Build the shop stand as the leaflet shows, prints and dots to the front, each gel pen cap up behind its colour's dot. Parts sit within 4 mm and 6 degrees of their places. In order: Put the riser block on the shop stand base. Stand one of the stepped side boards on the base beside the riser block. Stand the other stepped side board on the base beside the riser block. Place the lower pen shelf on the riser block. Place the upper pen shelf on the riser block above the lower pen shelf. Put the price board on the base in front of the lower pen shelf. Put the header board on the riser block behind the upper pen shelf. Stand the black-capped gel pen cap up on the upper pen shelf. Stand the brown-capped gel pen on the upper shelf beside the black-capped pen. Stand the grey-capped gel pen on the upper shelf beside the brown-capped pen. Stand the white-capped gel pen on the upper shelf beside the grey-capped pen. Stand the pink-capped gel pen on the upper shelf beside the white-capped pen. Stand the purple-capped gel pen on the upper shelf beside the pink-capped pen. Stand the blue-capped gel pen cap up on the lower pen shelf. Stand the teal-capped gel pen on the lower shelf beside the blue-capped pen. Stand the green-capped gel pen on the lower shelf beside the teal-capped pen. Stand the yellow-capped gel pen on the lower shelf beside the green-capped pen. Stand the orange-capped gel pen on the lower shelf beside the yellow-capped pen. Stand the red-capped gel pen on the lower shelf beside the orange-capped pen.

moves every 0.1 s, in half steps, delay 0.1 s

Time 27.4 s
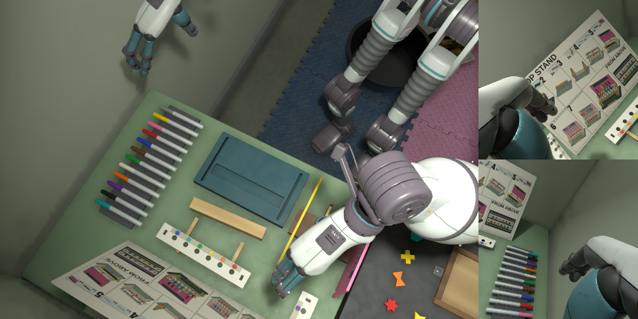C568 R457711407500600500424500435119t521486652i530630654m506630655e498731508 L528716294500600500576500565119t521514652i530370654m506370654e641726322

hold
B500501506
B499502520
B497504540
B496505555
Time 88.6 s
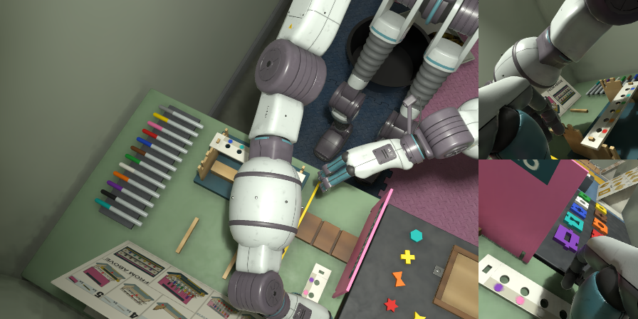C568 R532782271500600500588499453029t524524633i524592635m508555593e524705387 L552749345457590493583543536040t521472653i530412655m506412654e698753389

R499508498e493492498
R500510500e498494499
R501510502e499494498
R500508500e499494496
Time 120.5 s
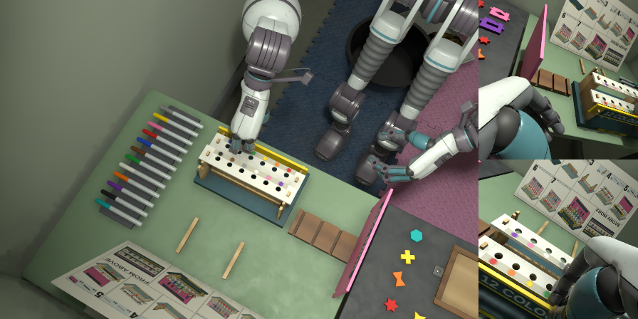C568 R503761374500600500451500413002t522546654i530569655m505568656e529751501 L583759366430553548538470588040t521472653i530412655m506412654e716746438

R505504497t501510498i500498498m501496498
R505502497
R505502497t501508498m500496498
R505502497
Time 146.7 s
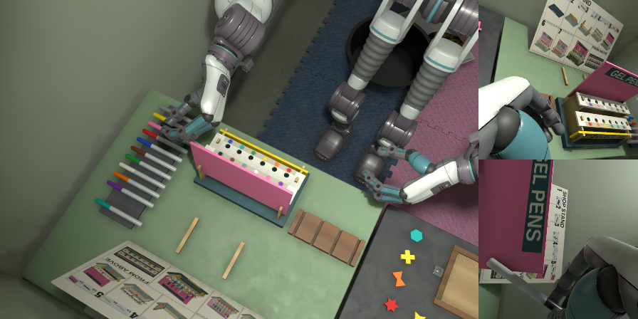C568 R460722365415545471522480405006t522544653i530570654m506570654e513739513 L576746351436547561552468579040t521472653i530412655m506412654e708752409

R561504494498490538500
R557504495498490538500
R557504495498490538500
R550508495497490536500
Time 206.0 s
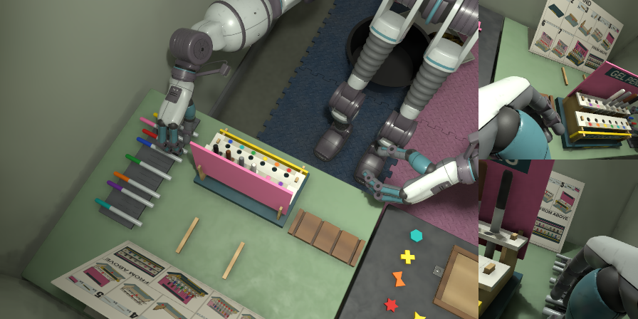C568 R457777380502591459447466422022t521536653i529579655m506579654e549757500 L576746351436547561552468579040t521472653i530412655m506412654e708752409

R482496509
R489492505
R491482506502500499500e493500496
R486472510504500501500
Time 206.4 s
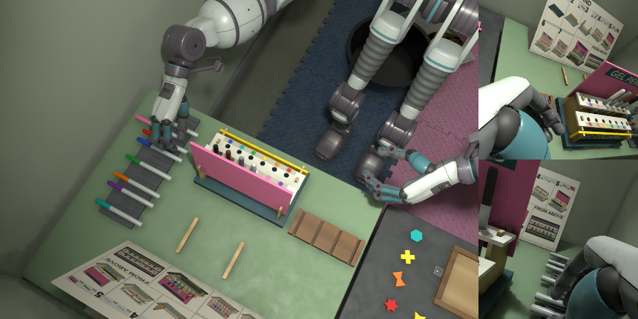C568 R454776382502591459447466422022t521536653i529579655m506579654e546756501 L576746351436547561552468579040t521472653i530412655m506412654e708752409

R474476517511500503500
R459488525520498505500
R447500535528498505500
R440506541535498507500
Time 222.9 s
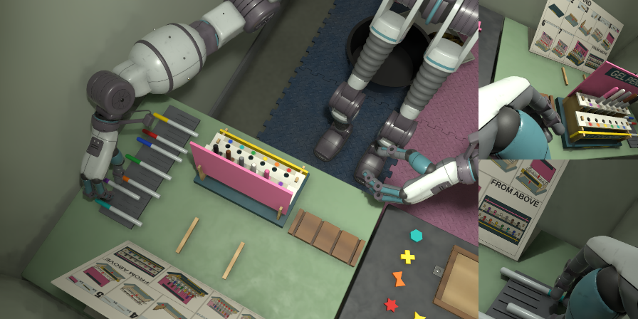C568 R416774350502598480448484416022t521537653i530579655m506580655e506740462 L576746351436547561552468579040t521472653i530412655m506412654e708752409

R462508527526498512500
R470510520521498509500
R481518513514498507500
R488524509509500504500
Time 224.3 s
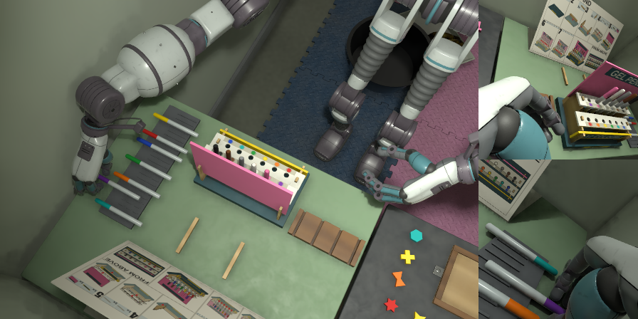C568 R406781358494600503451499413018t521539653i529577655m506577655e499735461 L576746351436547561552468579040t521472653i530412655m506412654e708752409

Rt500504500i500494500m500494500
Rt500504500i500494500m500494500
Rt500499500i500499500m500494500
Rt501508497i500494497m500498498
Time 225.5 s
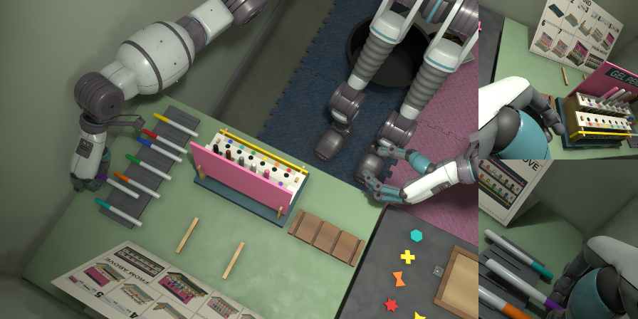C568 R406775358493600503451499413006t521544653i529570654m506570654e498734462 L576746351436547561552468579040t521472653i530412655m506412654e708752409

R527430485497494521500
R539416477498492530500
R545404476497490534500e518516520
R552400472496488538500e517516518
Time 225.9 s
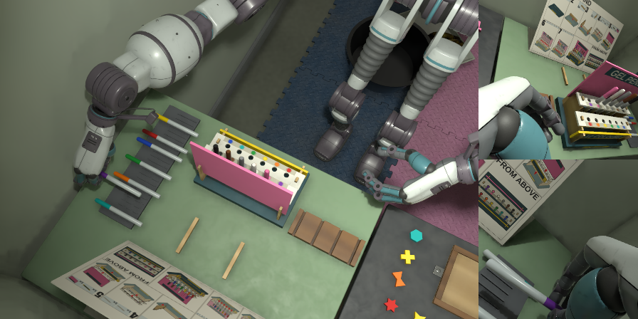C568 R410763355479598501454492411006t521544653i529570654m506570654e500736465 L576746351436547561552468579040t521472653i530412655m506412654e708752409

R555404473496486538500e515514519
R562404475498486538500
R570410477500484537500
R582418480503484536500
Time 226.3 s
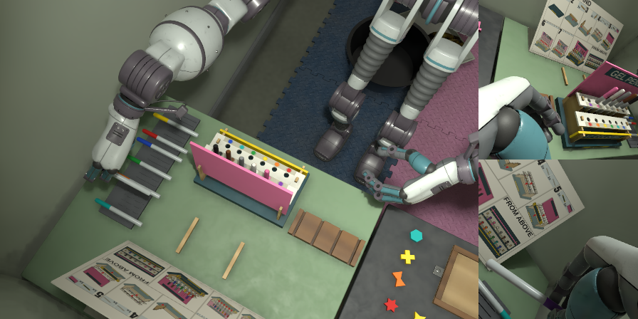C568 R420742350454589496467479408006t521544653i529570654m506570654e503739469 L576746351436547561552468579040t521472653i530412655m506412654e708752409

R589424483503484534500
R593428486504482532500
R596432487506482531500
R599438490506482531500
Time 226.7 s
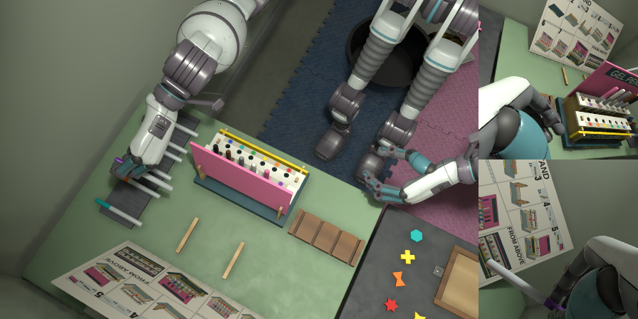C568 R439723345433573491486474404006t521544653i529570654m506570654e505740473 L576746351436547561552468579040t521472653i530412655m506412654e708752409

R601444490508482531500
R603448491508482529500
R606446493508484529500
R606450493508484529500
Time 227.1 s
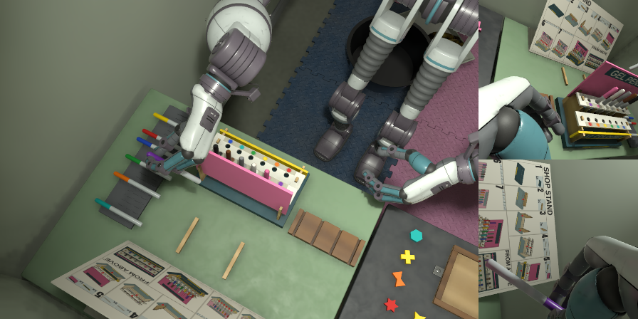C568 R459711343420558485503478403006t521544653i529570654m506570654e505740474 L576746351436547561552468579040t521472653i530412655m506412654e708752409

R606450493510482528500
R606454493510482528500
R606458495508482531500
R611468495507482533500
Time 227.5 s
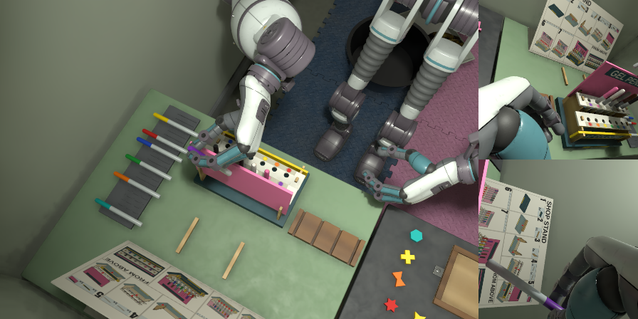C568 R480700341412541478518486403006t521544653i529570654m506570654e505740472 L576746351436547561552468579040t521472653i530412655m506412654e708752409

R611480497505482536500
R608502500503482534500
R600526502501484535500
R584556505499486533500
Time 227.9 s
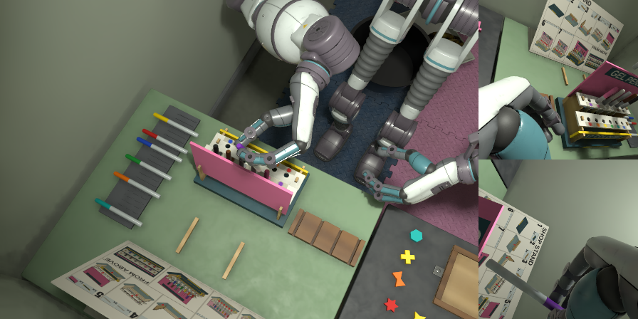C568 R500696340408522469531495405006t521544653i529570654m506570654e507742471 L576746351436547561552468579040t521472653i530412655m506412654e708752409

R568580507496488530500
R554594508495488526500
R546594509494490522500e535514578
R533582508494492518500e529508561
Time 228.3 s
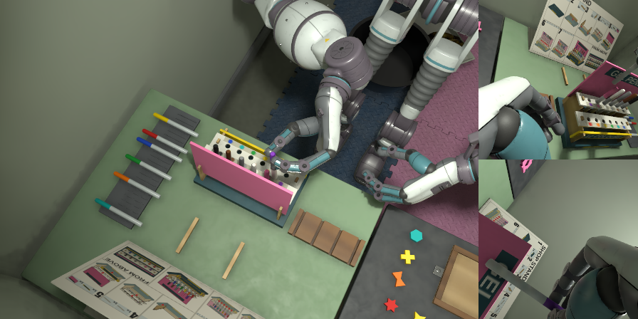C568 R516711341408500460540501408006t521544653i529570654m506570654e515747484 L576746351436547561552468579040t521472653i530412655m506412654e708752409

R522566505495494514500e524506543
R513552503498496509500e518504530
R509544502499498504500e514504521
R504534501
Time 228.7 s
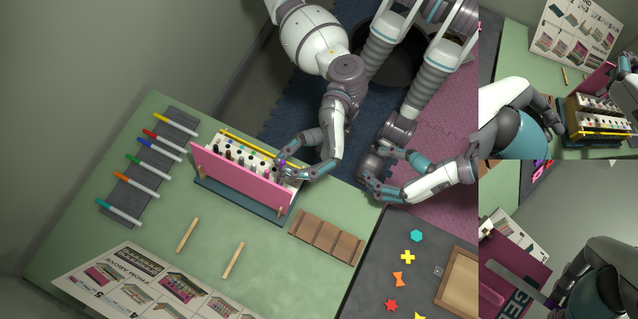C568 R520722342410491457543502410006t521544653i529570654m506570654e521748493 L576746351436547561552468579040t521472653i530412655m506412654e708752409

R500528500501500502500
R500514500
hold
R500500500
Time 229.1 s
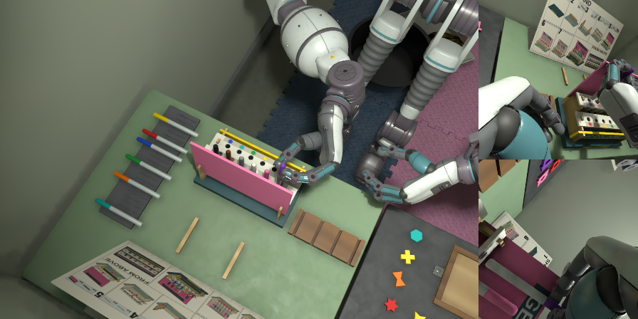C568 R521728342410490457543503410006t521544653i529570654m506570654e523749495 L576746351436547561552468579040t521472653i530412655m506412654e708752409

hold
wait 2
R499502498501500498500
R501506498501500496500
R501508498501500496500
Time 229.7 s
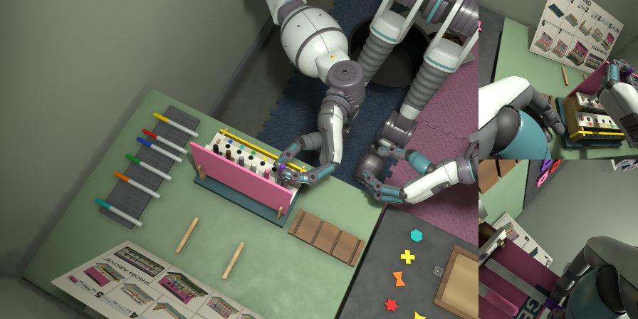C568 R521728342410491457543503410006t521544653i529570654m506570654e523749495 L576746351436547561552468579040t521472653i530412655m506412654e708752409

R500510500
R498510501
R500510500
R500508500
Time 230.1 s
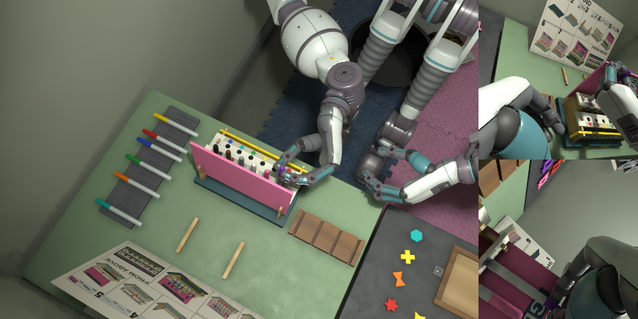C568 R521730342410493457543502410006t521544653i529570654m506570654e523749495 L576746351436547561552468579040t521472653i530412655m506412654e708752409

R500506500
R500506500
hold
hold
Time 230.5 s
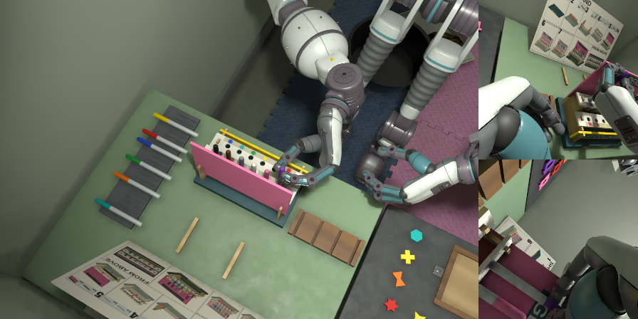C568 R521732342410493457543502410006t521544653i529570654m506570654e524749496 L576746351436547561552468579040t521472653i530412655m506412654e708752409

hold
R499510498
R499522498
R500536500
R500540500
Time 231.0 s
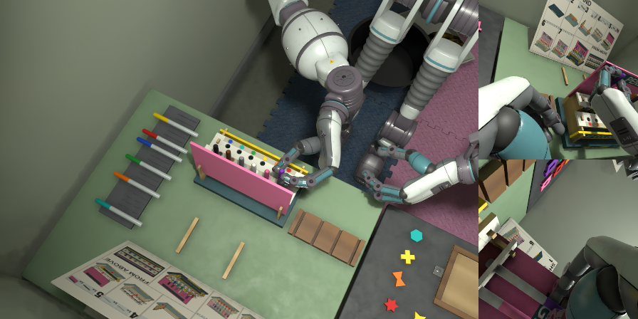C568 R521734342410493457543502410006t521544653i529570654m506570654e525750496 L576746351436547561552468579040t521472653i530412655m506412654e708752409

R500544500e505500509
R498540501
R498532501
R501524502
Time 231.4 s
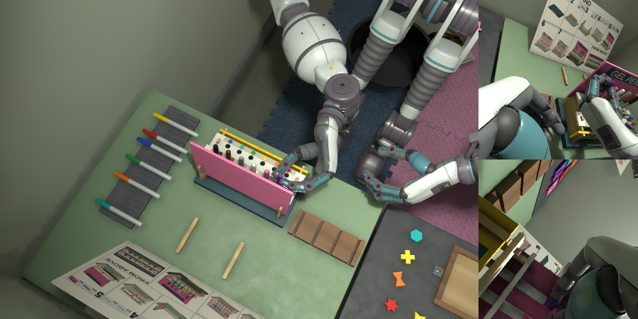C568 R520743342410492457543502410006t521544653i529570654m506570654e526750498 L576746351436547561552468579040t521472653i530412655m506412654e708752409

R502512499
hold
hold
hold
Rt501512497i500493498m500497499
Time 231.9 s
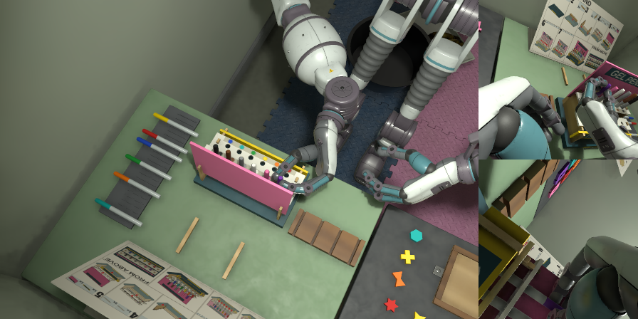C568 R521745341410493457543502410006t521544653i529570654m506570654e527750498 L576746351436547561552468579040t521472653i530412655m506412654e708752409

Rt500501500i500499500m500499500
Rt500499500i500501500m500501500
hold
Rt500500499i500501499m500501499
Rt500499500m500501500
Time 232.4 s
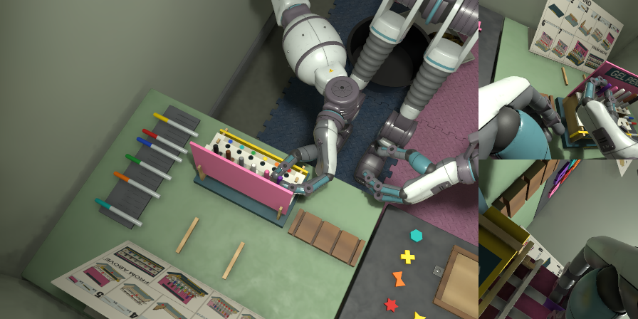C568 R521745342410493457543502410010t521541653i530572655m505572655e527750498 L576746351436547561552468579040t521472653i530412655m506412654e708752409

Rt500495500i500505500m500505500
Rt500493500i500507500m500507500
Rt500496500
R501500502t500499500
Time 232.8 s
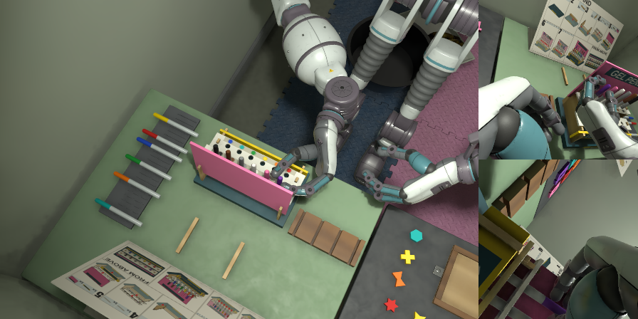C568 R521745342410493457543502410021t521536653i530578654m505578654e527750498 L576746351436547561552468579040t521472653i530412655m506412654e708752409

R510498508t500501500
R522496513
R536490517499500498500
R536486519501502496500
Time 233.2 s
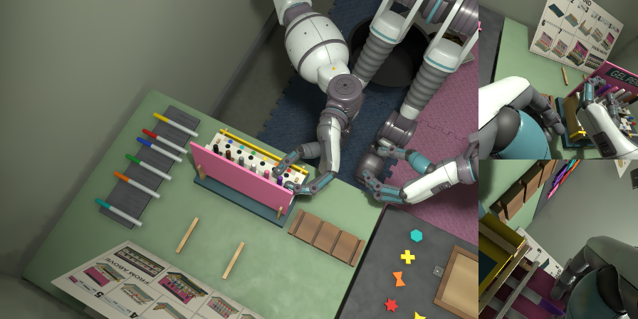C568 R523745343410493457543502410023t521536653i530579654m505579654e528751499 L576746351436547561552468579040t521472653i530412655m506412654e708752409

R521474515500504492500
R498462507496508486500
R479448499494512479500
R468438498495516472500e509510464
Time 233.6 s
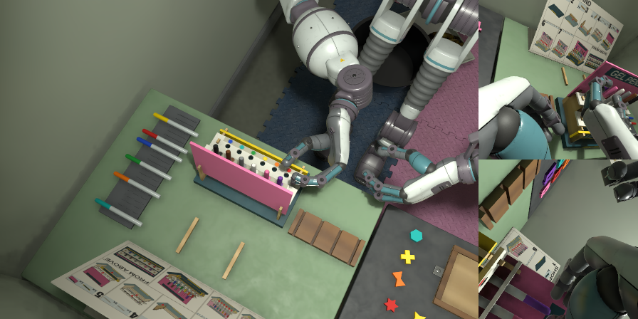C568 R527740346409497459541499409022t521536653i530579654m505579654e532752500 L576746351436547561552468579040t521472653i530412655m506412654e708752409

R460424496494518469500e506510453
R456418497493518467500e507512442
R456416497493520465500e513514432
R454416498493520465500
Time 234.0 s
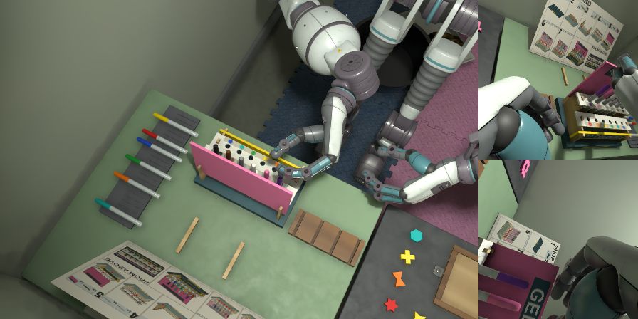C568 R519726346406515469529487405023t521536653i530579654m505579654e533754492 L576746351436547561552468579040t521472653i530412655m506412654e708752409

R451416496491520465500
R448422499493520465500
R444424500493518465500
R439428504491516465500
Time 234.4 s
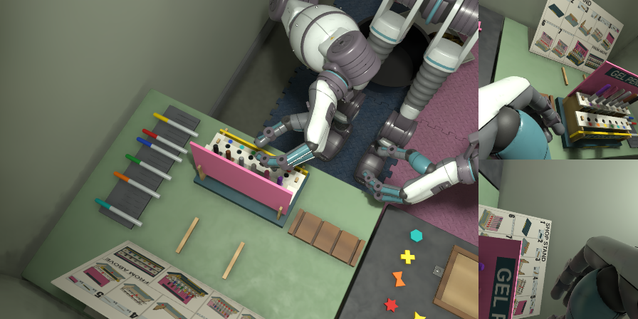C568 R508709346410540481509476403023t521536653i530579654m505579654e536756476 L576746351436547561552468579040t521472653i530412655m506412654e708752409

R429438506490514463500
R418450511488512464500
R408472518487508466500
R401500524486504471500
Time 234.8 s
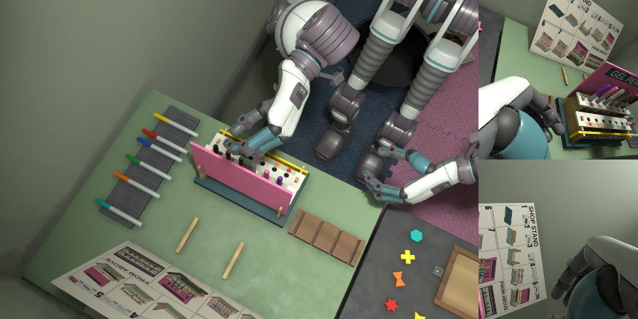C568 R493699348422560485494468405023t521536653i530579654m505579654e534754460 L576746351436547561552468579040t521472653i530412655m506412654e708752409

R400528529485498475500
R403552532484494479500
R411570532484494477500
R421582531485496475500
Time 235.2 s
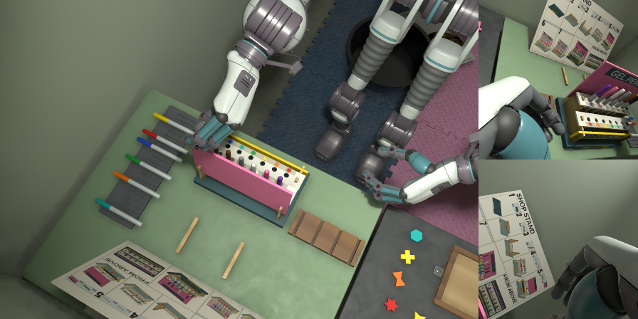C568 R474706354434571477489460409022t521536653i530579654m505579654e529753469 L576746351436547561552468579040t521472653i530412655m506412654e708752409

R435592528488498470500
R445600527489500468500
R455604524489502466500
R463608524490504463500
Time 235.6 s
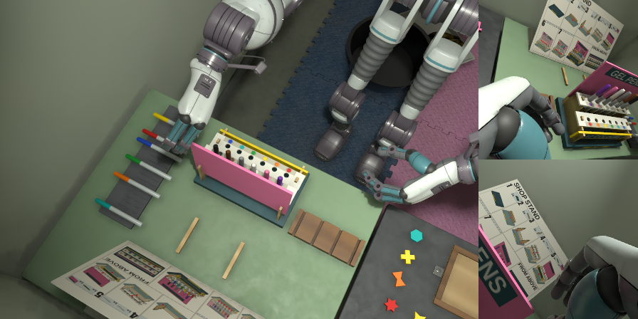C568 R462725359451582470481456412022t521536653i530579654m505579654e530754484 L576746351436547561552468579040t521472653i530412655m506412654e708752409

R469610523490506463500e534508528
R473610522492506463500e531508523
R476608519492506463500e525506516
R479600516493506465500
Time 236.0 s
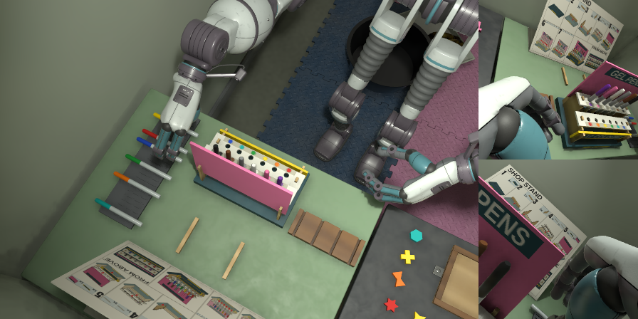C568 R457748364472590465466457416022t521536653i530579654m505579654e536755491 L576746351436547561552468579040t521472653i530412655m506412654e708752409

R488584509493506467500
R495568505494506470500
R504556501495506474500
R508550498496506476500
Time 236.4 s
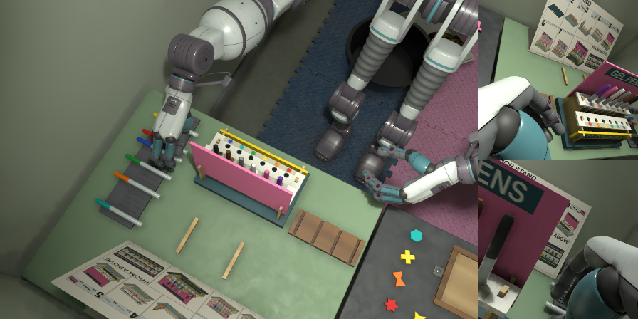C568 R456765365492592462454462420022t521536653i530579654m505579654e539756493 L576746351436547561552468579040t521472653i530412655m506412654e708752409

R507538496497504480500
R505526497498502484500
R501514498498502492500
hold
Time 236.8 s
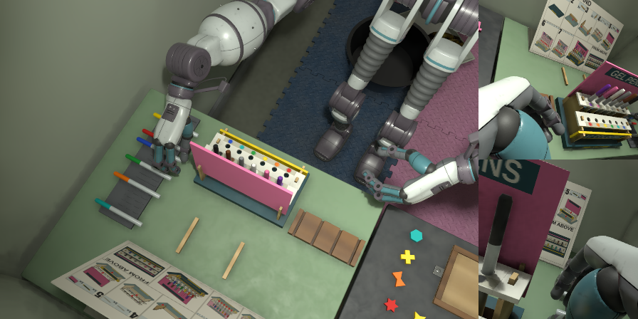C568 R458772364503591459447467422022t521536653i530579654m505579654e541756491 L576746351436547561552468579040t521472653i530412655m506412654e708752409

R500502500
hold
hold
R504512499e509504494
R505522497
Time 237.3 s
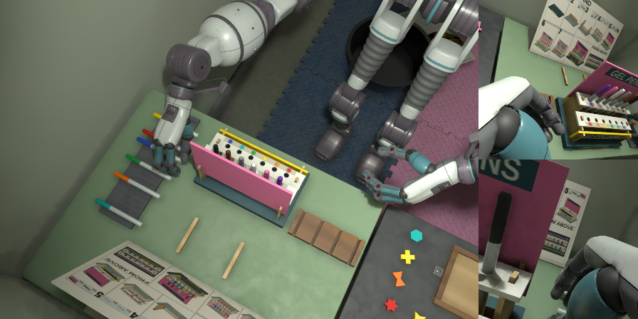C568 R458772364503591459447466422022t521536653i530579654m505579654e541757491 L576746351436547561552468579040t521472653i530412655m506412654e708752409

R504528499
R495518503500500500500
R482512511
R469504516
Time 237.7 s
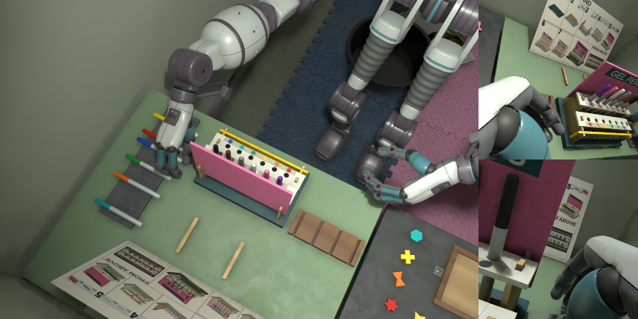C568 R458777364503591459447467422022t521536653i530579654m505579654e543757491 L576746351436547561552468579040t521472653i530412655m506412654e708752409

R464502520
R464500520
R467500517
R473498514
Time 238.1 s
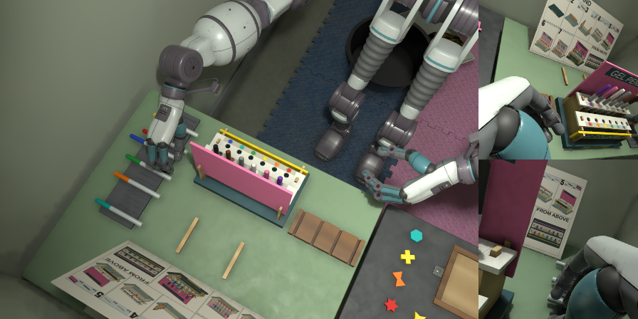C568 R452777368503591459447467422022t521536653i530579654m505579654e538756493 L576746351436547561552468579040t521472653i530412655m506412654e708752409

R484496508
R489492507
R489482507502500501500
R484472510504500501500
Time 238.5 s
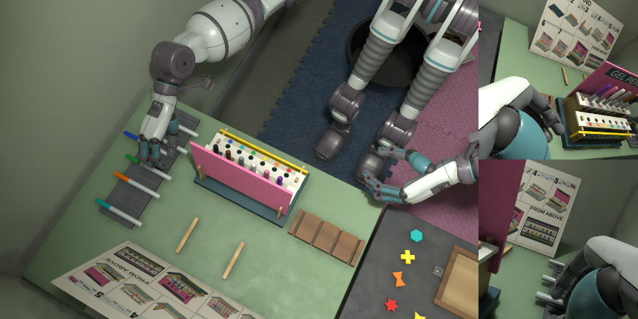C568 R448776370503591459447467422022t521536653i530579654m505579654e535754494 L576746351436547561552468579040t521472653i530412655m506412654e708752409

R473474515511500503500e470488498
R461490525519498503500e458484499
R449500534528498505500
R441508543535498507500
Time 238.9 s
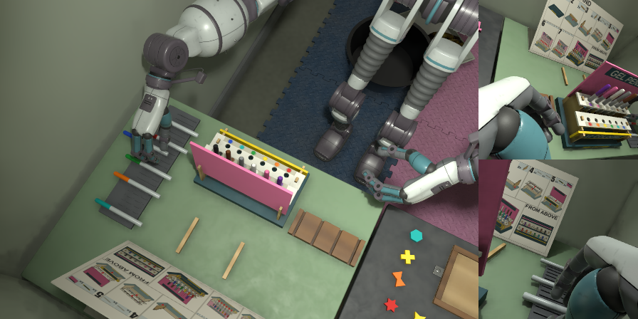C568 R444772373502593464447470420022t521536653i530579654m505579654e530752494 L576746351436547561552468579040t521472653i530412655m506412654e708752409

R437506544537498509500
R439508543537496509500
R448508537531498508500
R456512530524498506500
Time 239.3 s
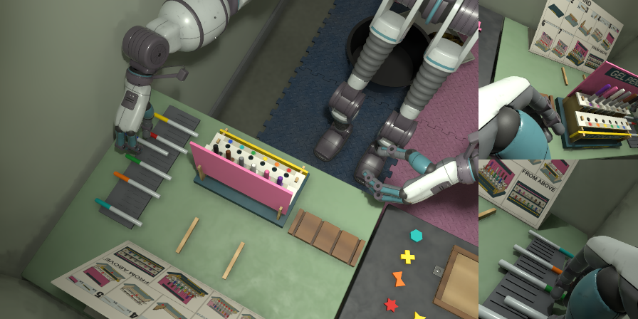C568 R430774383497599490450489414022t521536653i530579654m505579654e516746496 L576746351436547561552468579040t521472653i530412655m506412654e708752409

R472518520518498504500
R482524511511500503500
R493528504
R497524503
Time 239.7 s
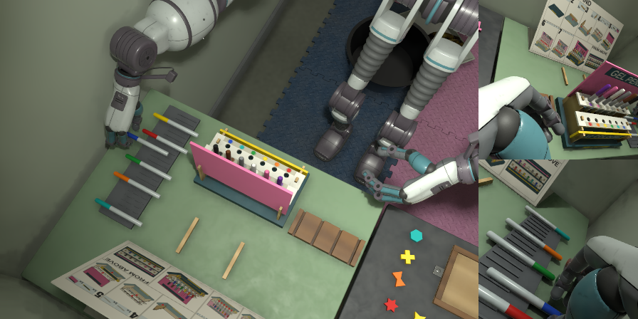C568 R424778388494600503451500413022t521536653i530579654m505579654e510742496 L576746351436547561552468579040t521472653i530412655m506412654e708752409

R500514500
hold
hold
hold
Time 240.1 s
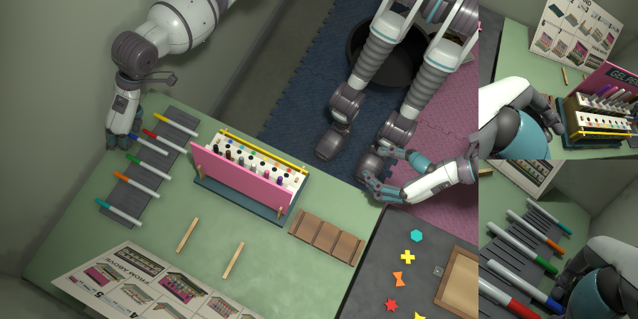C568 R423781389493600503451500413022t521536653i530579654m505579654e511742495 L576746351436547561552468579040t521472653i530412655m506412654e708752409

Rt500503500i500498500m500497500
R499498498t500504500i500497500m500495500
Rt500504500
Rt500504500i500497500m500495500
Rt500503500i500497500m500495500
